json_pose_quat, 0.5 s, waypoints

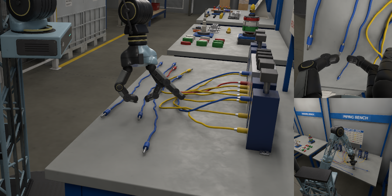R 450 -326 896, 8 -18 -98, 100 6 7, 19, tips 0 -22 158, 30 123 159, 0 21 160, -30 123 159. Base. Camera 368 -1426 1293, 9 94 -33, 100 -8 4
{"arm": {"position": [0.450, -0.326, 0.896], "rotation": [0.091, 0.683, 0.724, -0.037], "gripper": 0.019, "thumb": [0.000, -0.022, 0.158], "index": [0.030, 0.123, 0.159], "middle": [0.000, 0.021, 0.160], "ring": [-0.030, 0.123, 0.159]}, "base": [0.000, 0.000, 0.000]}

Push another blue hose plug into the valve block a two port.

{"arm": {"position": [0.450, -0.326, 0.876], "rotation": [0.092, 0.686, 0.721, -0.041], "thumb": [0.000, -0.023, 0.159], "index": [0.030, 0.125, 0.157], "middle": [0.000, 0.021, 0.161], "ring": [-0.030, 0.125, 0.156]}}
